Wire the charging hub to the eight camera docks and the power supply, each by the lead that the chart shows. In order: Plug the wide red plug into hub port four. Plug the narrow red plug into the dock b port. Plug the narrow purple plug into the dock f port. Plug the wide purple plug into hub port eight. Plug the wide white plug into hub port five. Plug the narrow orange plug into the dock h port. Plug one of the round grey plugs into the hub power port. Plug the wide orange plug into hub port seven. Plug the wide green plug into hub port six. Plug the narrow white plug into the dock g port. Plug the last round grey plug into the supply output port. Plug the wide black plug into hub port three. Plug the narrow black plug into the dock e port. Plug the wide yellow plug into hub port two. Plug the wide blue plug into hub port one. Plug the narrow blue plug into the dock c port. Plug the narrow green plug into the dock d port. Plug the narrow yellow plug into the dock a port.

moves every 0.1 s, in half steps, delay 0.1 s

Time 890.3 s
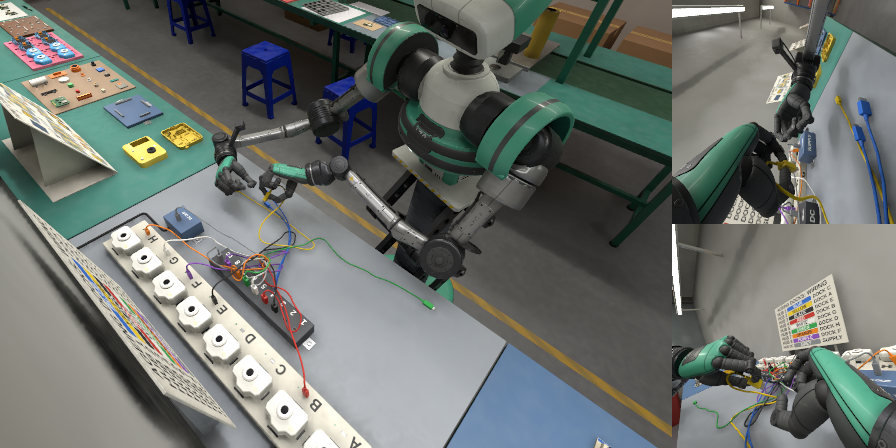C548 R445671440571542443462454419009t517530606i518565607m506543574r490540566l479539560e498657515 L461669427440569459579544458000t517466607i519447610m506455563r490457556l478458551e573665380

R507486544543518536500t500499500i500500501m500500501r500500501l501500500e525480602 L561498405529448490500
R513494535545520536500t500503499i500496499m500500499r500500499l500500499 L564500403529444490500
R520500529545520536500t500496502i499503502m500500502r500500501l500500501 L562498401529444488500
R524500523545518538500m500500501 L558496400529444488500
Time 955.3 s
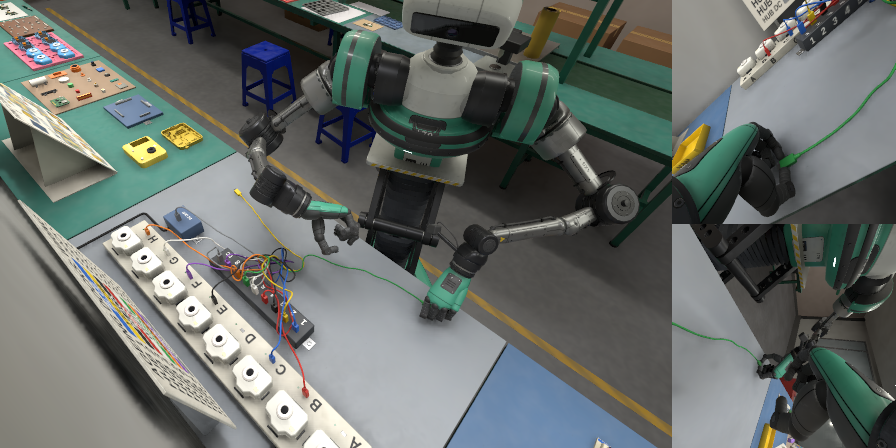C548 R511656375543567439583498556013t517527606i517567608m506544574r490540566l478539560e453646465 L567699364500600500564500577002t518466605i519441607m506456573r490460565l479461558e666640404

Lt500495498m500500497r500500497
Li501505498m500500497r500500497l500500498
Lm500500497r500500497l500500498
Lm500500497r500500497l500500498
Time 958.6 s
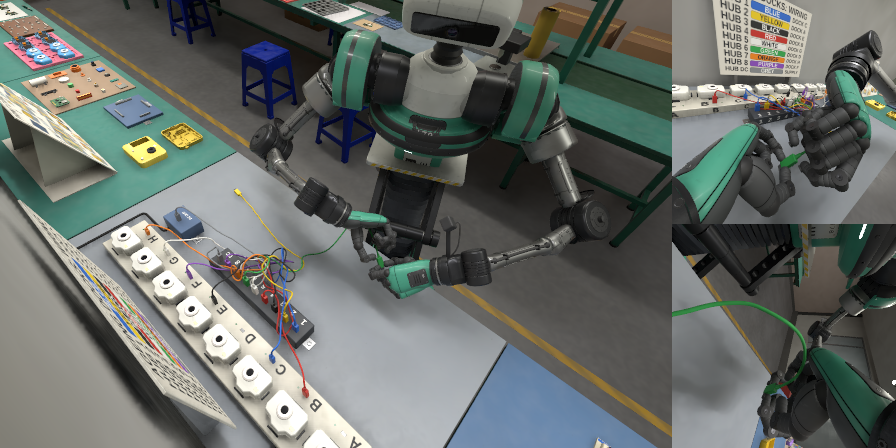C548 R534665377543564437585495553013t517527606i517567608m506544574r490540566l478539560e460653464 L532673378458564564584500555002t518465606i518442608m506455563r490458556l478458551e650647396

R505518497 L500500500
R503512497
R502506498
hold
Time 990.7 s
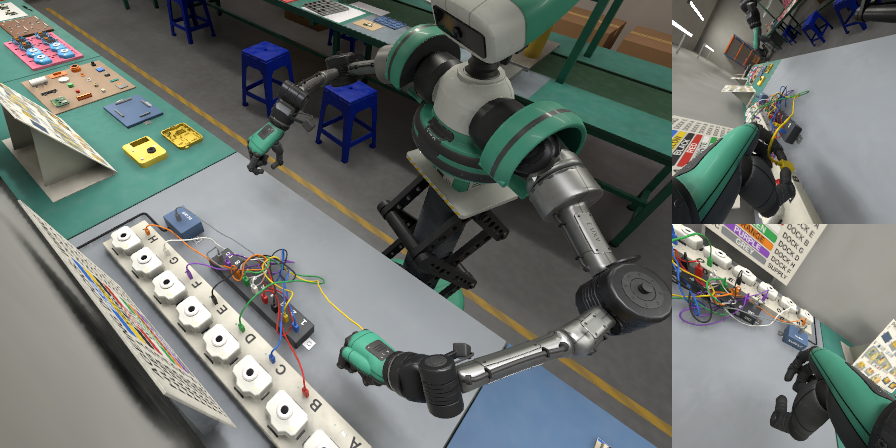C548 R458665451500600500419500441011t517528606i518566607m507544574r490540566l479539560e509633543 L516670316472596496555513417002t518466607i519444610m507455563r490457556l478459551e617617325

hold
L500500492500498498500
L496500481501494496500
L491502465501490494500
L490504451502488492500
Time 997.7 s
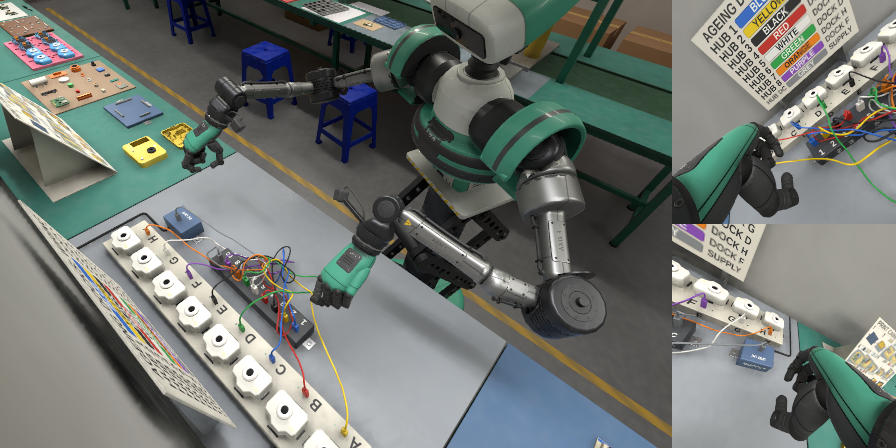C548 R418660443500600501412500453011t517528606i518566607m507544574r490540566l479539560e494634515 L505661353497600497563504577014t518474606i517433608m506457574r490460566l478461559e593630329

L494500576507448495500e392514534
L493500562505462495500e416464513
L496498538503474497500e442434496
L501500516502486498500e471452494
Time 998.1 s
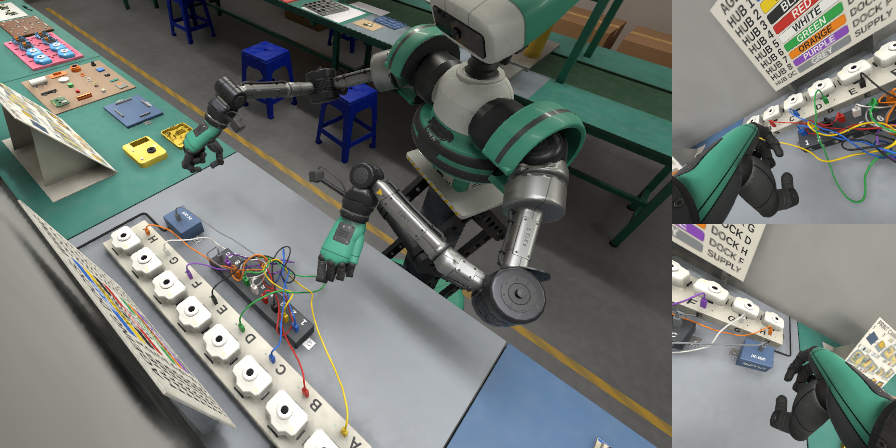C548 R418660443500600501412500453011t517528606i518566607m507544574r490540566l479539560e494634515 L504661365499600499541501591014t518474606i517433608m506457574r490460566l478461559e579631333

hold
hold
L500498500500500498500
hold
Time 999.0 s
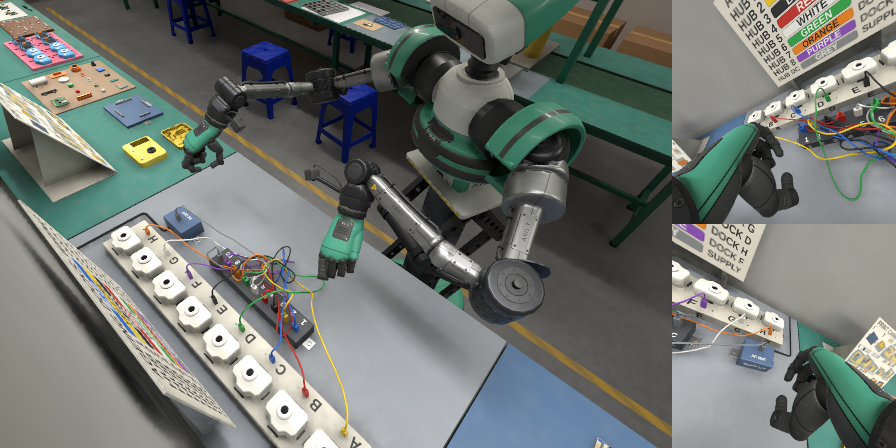C548 R418660443500600501412500453011t517528606i517566607m507544574r490540566l479539560e494634515 L504661366500600500537500593014t518474606i517433608m506457574r490460566l478461559e575625332

hold
hold
L501500494500508500500t500501500i500499500
L499500485498516500500
L498502471496530499500
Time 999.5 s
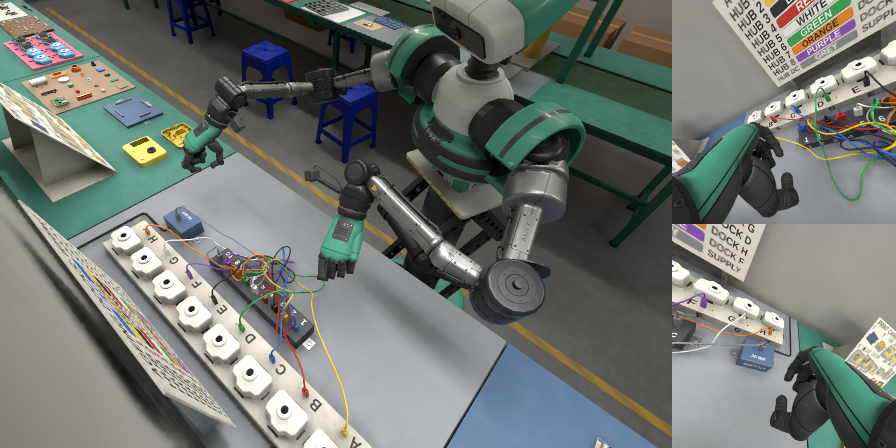C548 R418660443500600501412500453011t517528606i517566607m507544574r490540566l479539560e494634515 L504661366500600500538500592014t518474606i517433608m506457574r490460566l478461559e576625332

L496502460496542501500
L496504450496552501500
L497504446496556501500
R500498500 L496504444496558499500
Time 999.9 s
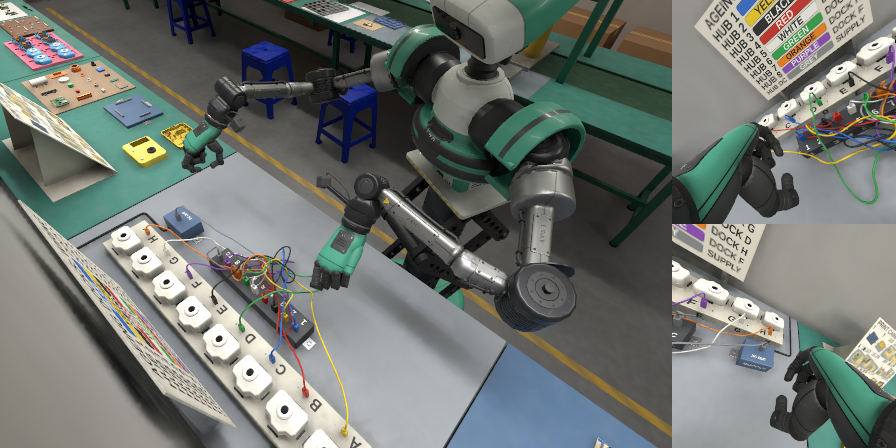C548 R418660443500600501412500453011t517528606i518566607m507544574r490540566l479539560e494634515 L503662358500600497561502579015t518474606i517432608m506457574r490460566l478461559e587621327

L495502446496558501500
L493504445496560501500
L495504446496560501500
L496504444496558499500
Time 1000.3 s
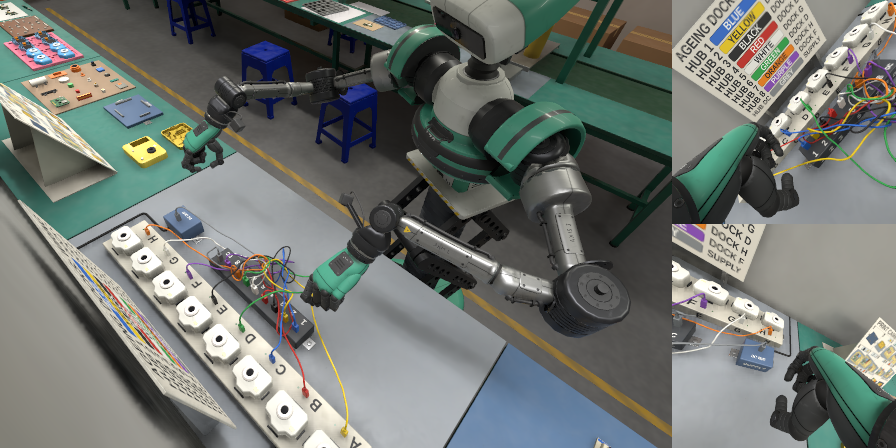C548 R418660443500600501412500453011t517528606i518566607m507544574r490540566l479539560e494634515 L502663347499600494587504549015t518474606i517432608m506457574r490460566l478461559e602616324

L496504444496558501500
L495504448496556501500
L494504450496556501500
L492504449496554499500e504490499
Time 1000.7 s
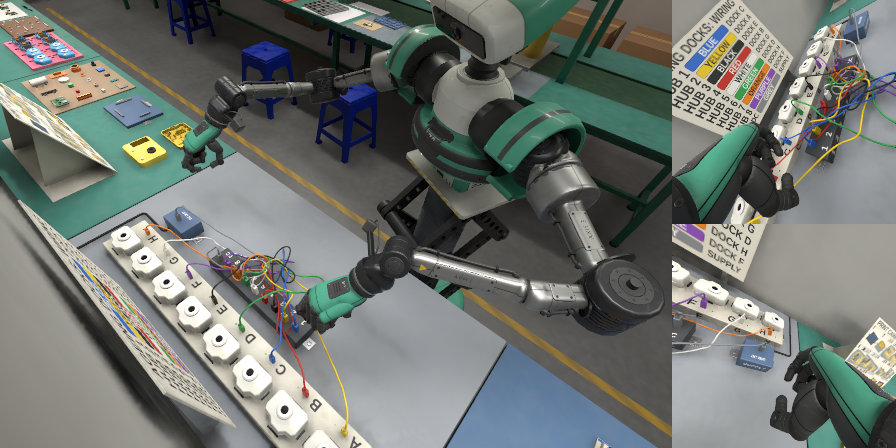C548 R418660443500600501412500453011t517528606i518566607m507544574r490540566l479539560e494634515 L501664336496600492599505511015t518474606i517432608m506457574r490460566l478461559e610613324

L489508447496554501500
L485514444498554502500
L481522445498552502500
L477526444496548501500
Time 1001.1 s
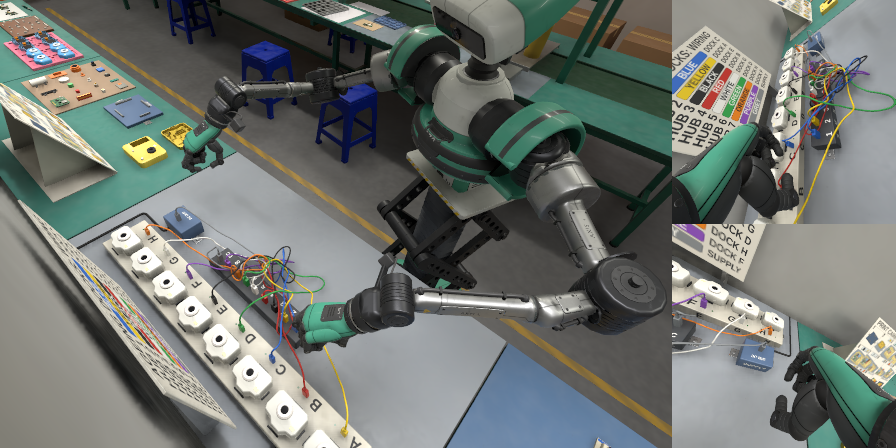C548 R418660443500600501412500453011t517528606i518566607m507544574r490540566l479539560e494634515 L499666326493599491597505474015t518474606i517432608m506457574r490460566l478461559e609612324

L475530444496546501500
R500500500 L477530446496542499500
L479526453498538500500
L485520466498530502500
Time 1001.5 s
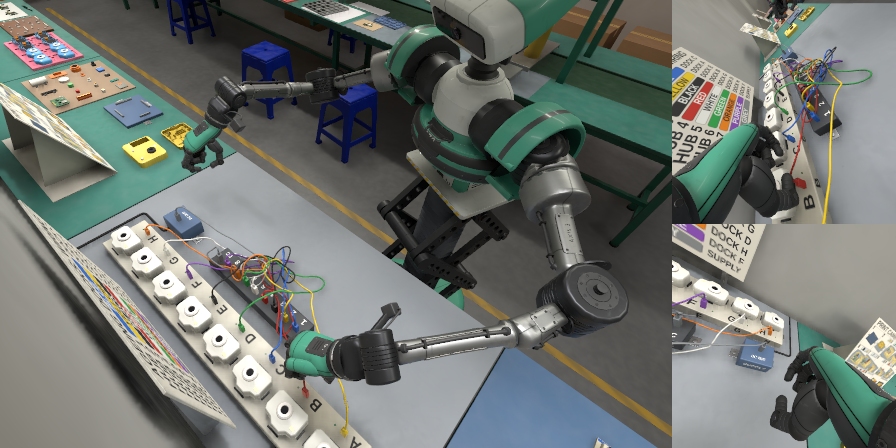C548 R418660443500600501412500453011t517528606i518566607m507544574r490540566l479539560e494634515 L494672314490599492584504445015t518474606i517432608m506457574r490460566l478461559e598617324

L489512477498520502500
L496506489
L499500496
hold
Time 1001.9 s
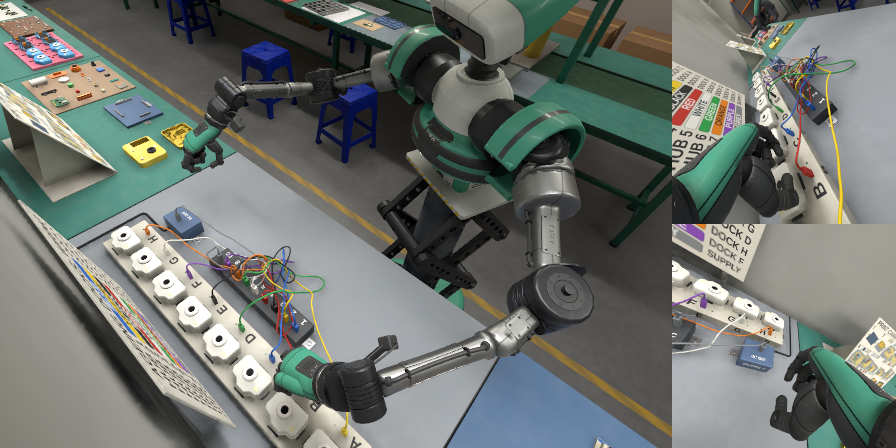C548 R418660443500600501412500453011t517528606i518566607m507544574r490540566l479539560e494634515 L491675309489599492574503433015t518474606i517432608m506457574r490460566l478461559e589620326

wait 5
L500498502
hold
hold
hold
L498514500497500497500
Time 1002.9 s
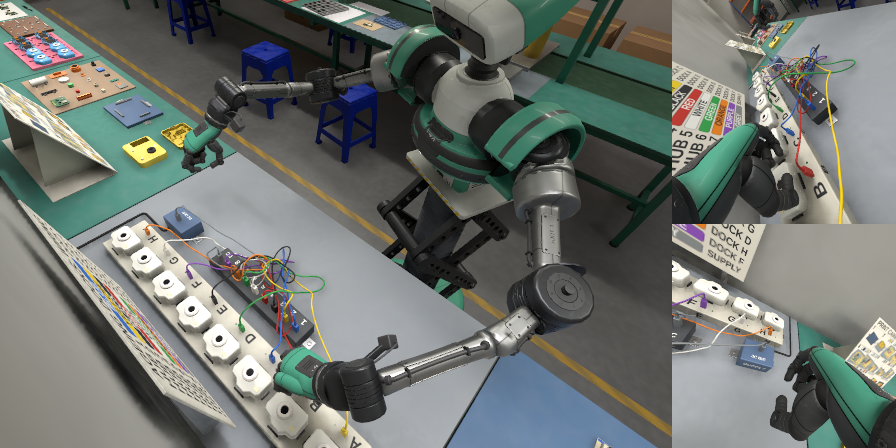C548 R418660443500600501412500453011t517528606i517566607m507544574r490540566l479539560e494634515 L491675309489599492575503434015t518474606i517432608m506457574r490460566l478461559e589620326

L496528499493500494500
L494544499491500492500
L497548497491498492500
L500546500
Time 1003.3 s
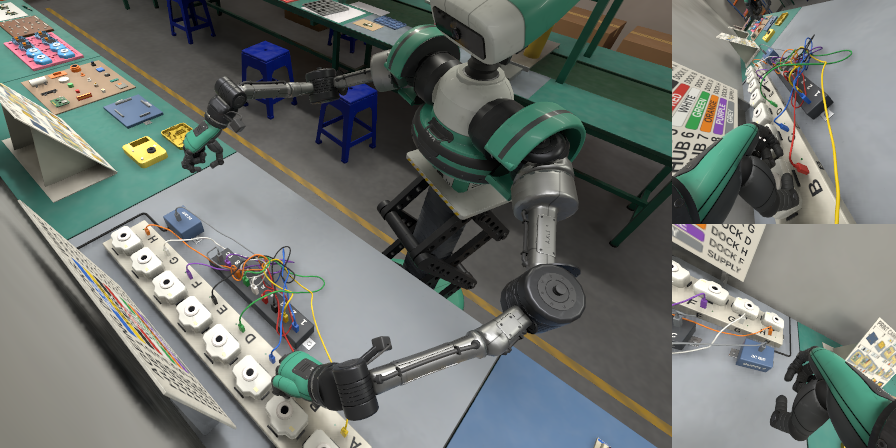C548 R418660443500600501412500453011t517528606i518566607m507544574r490540566l479539560e494634515 L490681308493599487575497433015t518474606i517432608m506457574r490460566l478461559e587621327

L505536503
L509526504
L507516504
hold
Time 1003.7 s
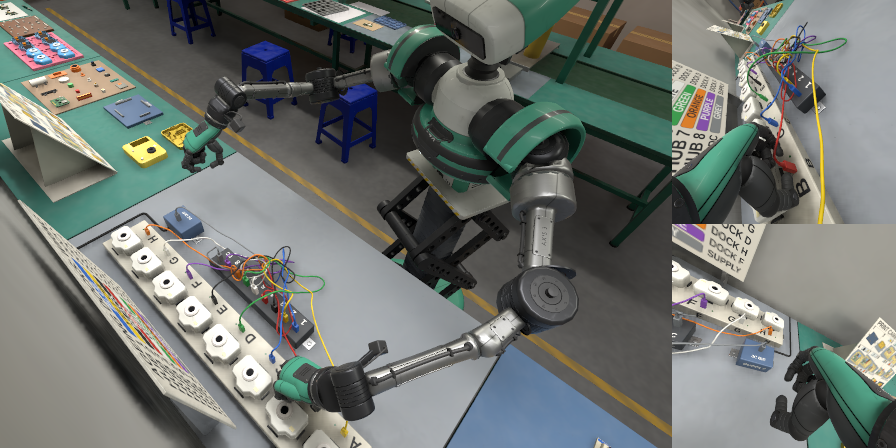C548 R418660443500600501412500453011t517528606i517566607m507544574r490540566l479539560e494634515 L491688309494599486575495434015t518474606i517432608m506457574r490460566l478461559e586624328

hold
hold
Lt500497500i500503500
Lt500495500i500505500
Li500505500
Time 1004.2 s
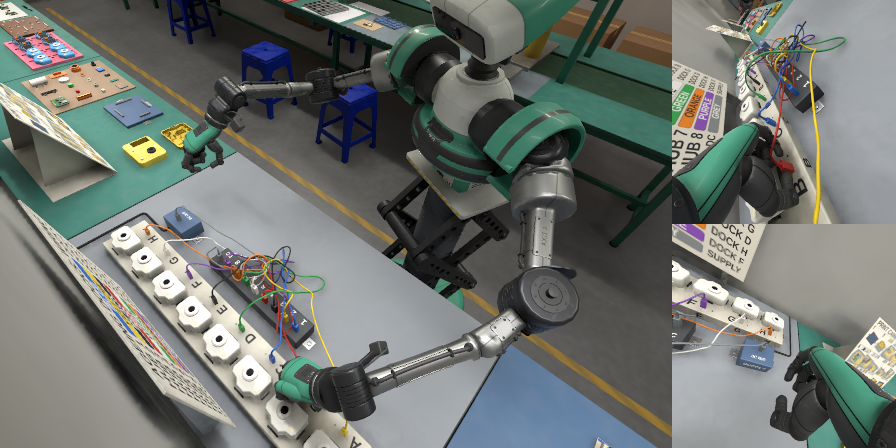C548 R418660443500600501412500453011t517528606i517566607m507544574r490540566l479539560e494634515 L492688309494599486575495434011t518472606i517435608m506457574r490460566l478461559e587624328

Lt500497500i501505500
Li501505500
Lt500498500i501505500
Lt500502500i500505500
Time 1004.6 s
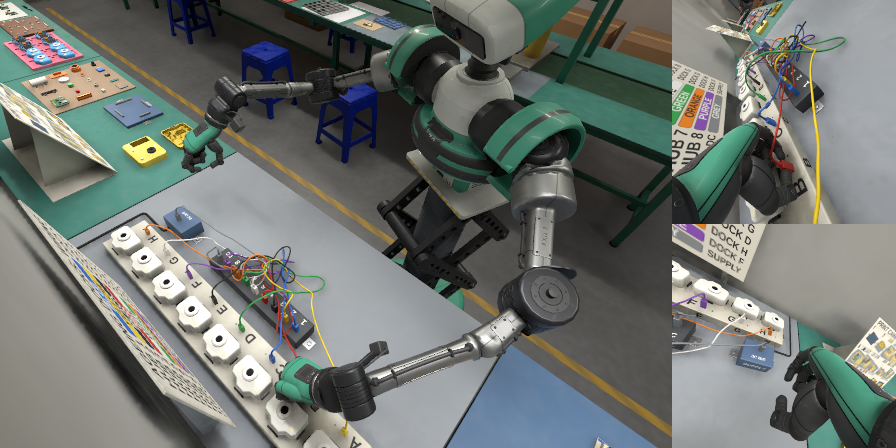C548 R418660443500600501412500453011t517528606i517566607m507544574r490540566l479539560e494634515 L492688309494599486575495434006t518469606i518440608m506457574r490460566l478461559e587624328

Lt500503500i500505500
Li500505500
Lt501495498i501504497r500500499
Lt501486494i502510492m500500498r500500497l501500498
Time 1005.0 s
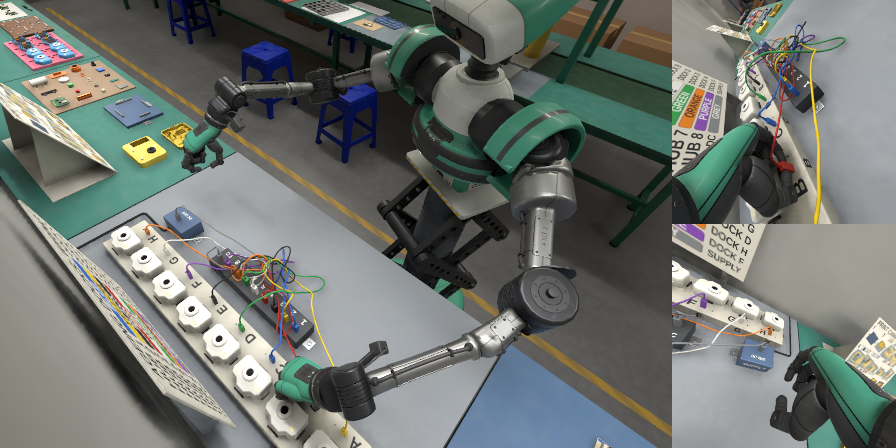C548 R418660443500600501412500453011t517528606i518566607m507544574r490540566l479539560e494634515 L492688309494599486575495434005t518471606i519445608m506457574r490460566l478461559e587624328

Lt502479490i504516488m500500497
Lt502480489i504519486m500500497r500500497l501500497
Lt502479488i505521485m500500497r500500497
Lm500500497r500500497l500500498
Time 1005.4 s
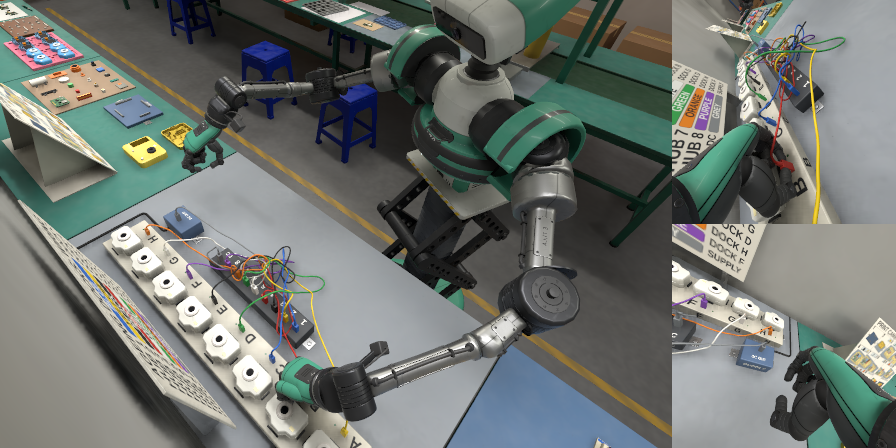C548 R418660443500600501412500453011t517528606i517566607m507544574r490540566l479539560e494634515 L492688309494599486575495434002t518467606i519444608m506457570r490460562l479461556e587624328

L500502502t502479487m500500497r500500497l500500498
Lm500500497r500500497l500499498
hold
L502502500505502507500i505522483m500500497r500499498l500499498e505496497
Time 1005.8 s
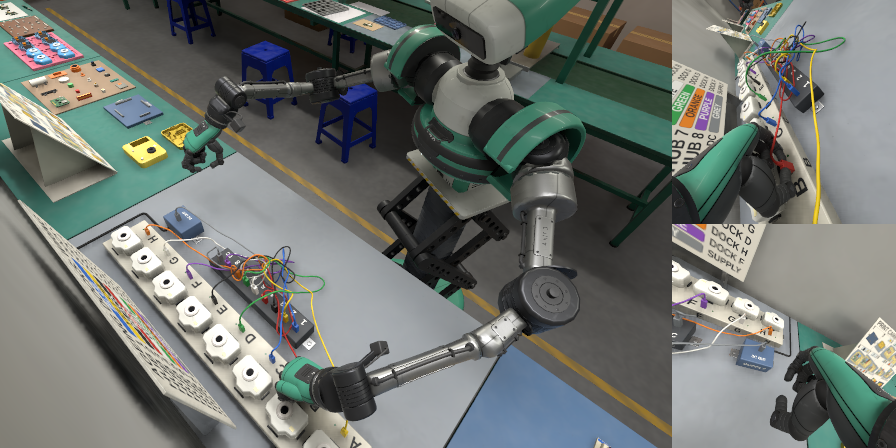C548 R418660443500600501412500453011t517528606i517566607m507544574r490540566l479539560e494634515 L492688309494599486575495434002t518467607i518443609m506457567r490460559l479460554e587624328

L505504497514506519500
L505506495516506522500
L503510497509504514500m500499498r499499499l500499498
L502514500503502505500
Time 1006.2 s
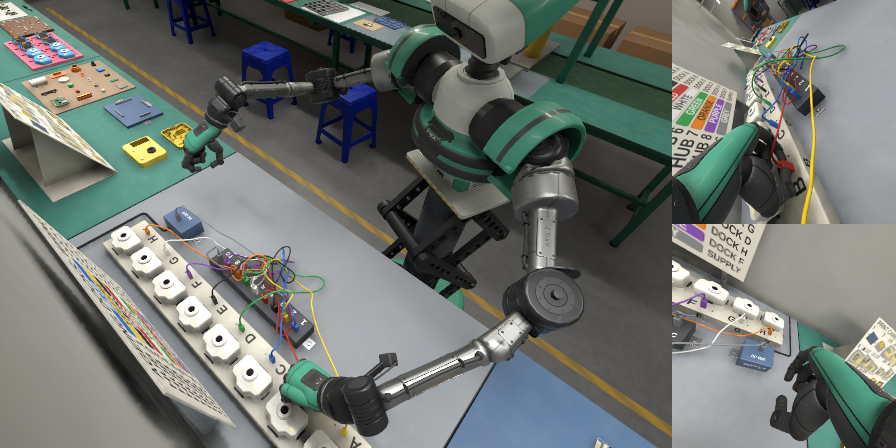C548 R418660443500600501412500453011t517528606i517566607m507544574r490540566l479539560e494634515 L492688309483598493573508432001t517466607i519443609m506457564r490459558l478459552e589625328

L500520500
L500524500i505521484m500499499r500499499
L500528502
L500530502
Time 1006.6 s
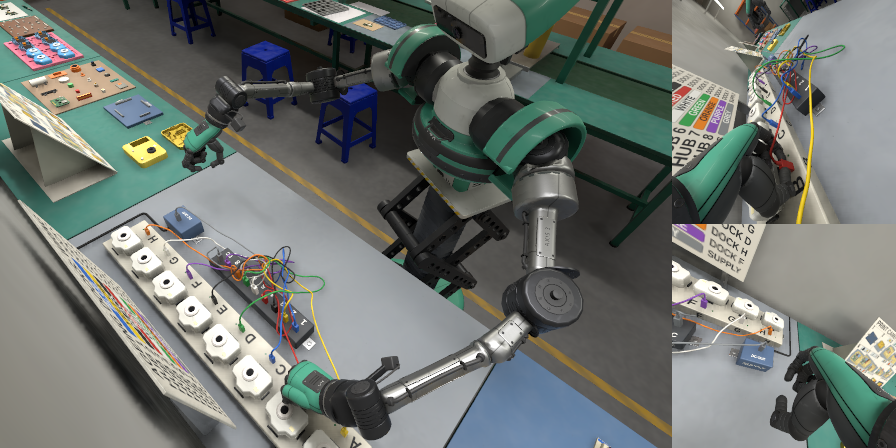C548 R418660444500600500412500453011t517528606i518566607m507544574r490540566l479539560e494634515 L492688309481598494573509432002t517466606i518443609m506455562r490458556l478458551e589626328

R497502497500500500500 L500530502
R497502497
L502530502
hold
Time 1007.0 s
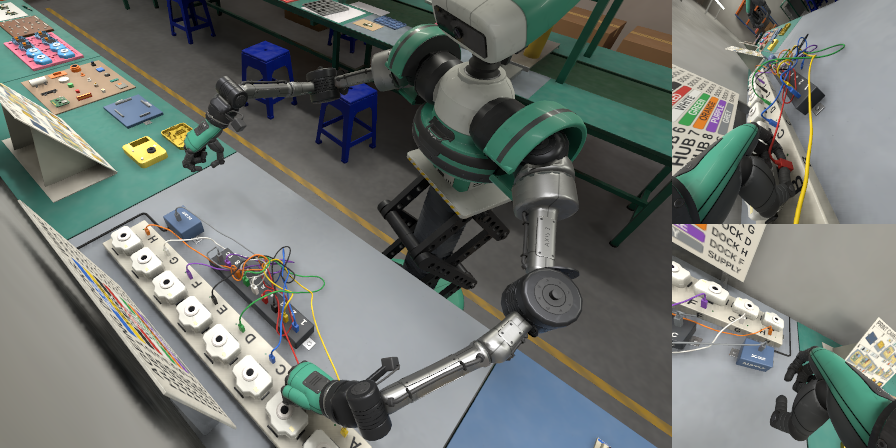C548 R418660444500600500412500453011t517528606i518566607m507544574r490540566l479539560e494634515 L492689308481598494573510432002t517466605i518443608m506455562r490458556l478458551e589626328

hold
hold
hold
R498500498 L502516502t503482490i504520487r500499500
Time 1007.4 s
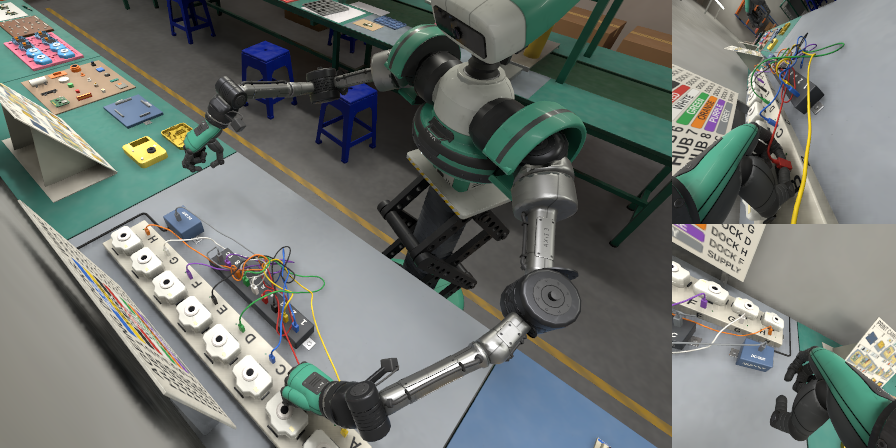C548 R418660444500600500412500453011t517528606i518566607m507544574r490540566l479539560e494634515 L492690308481598494573510432002t517466606i518443608m506455562r490458556l478458551e589626328

L502512502t501491496i502510495
L500506500500500500500t500501500i500501500r500501500
L500500500i500499500r500501500
L500498500t500502500i500498500
